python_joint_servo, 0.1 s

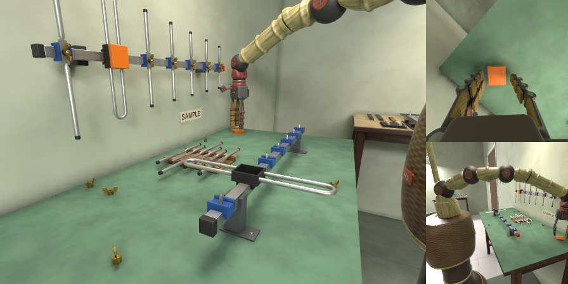R joints 28 67 13 37 0 62 109, 762 -392 47, 1 0 -100, -68 73 -1, 60. Torso joints 266. Base. Camera 428 668 246, 39 -88 -26, -92 -40 0
arm.servo_j([0.493, 1.178, 0.223, 0.639, 0.002, 1.090, 1.901])
arm.gripper.move(0.060)
torso.move(0.266)
base.move(0.000, 0.000, 0.000)

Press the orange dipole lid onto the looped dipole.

arm.servo_j([0.493, 1.179, 0.223, 0.638, 0.002, 1.089, 1.901])
